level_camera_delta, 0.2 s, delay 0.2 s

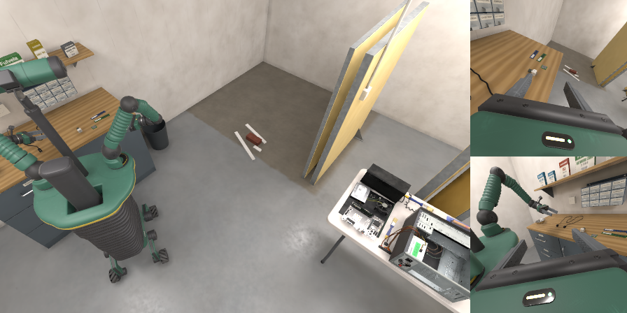R -777 1161 1222, -98 14 -10, -10 2 99, 110. L -1311 1231 1211, 50 42 75, 85 -10 -51, 78. Base. Camera 1545, 0 77 63, 100 -1 0

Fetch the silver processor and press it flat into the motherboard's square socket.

R500500500500500500500 L544532583494509511486 B500500500
